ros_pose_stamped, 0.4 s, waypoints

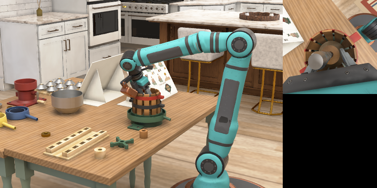R 438 -88 144, -24 -40 -88, -85 52 0, 64. Camera -358 1987 798, 35 -89 -28, -93 -37 0
pose: {position: {x: 0.4380, y: -0.0877, z: 0.1438}, orientation: {x: 0.474, y: -0.847, z: 0.120, w: 0.210}}
gripper: {position: 0.0643}

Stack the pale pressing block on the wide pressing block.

pose: {position: {x: 0.4398, y: -0.0776, z: 0.2156}, orientation: {x: 0.475, y: -0.846, z: 0.116, w: 0.213}}
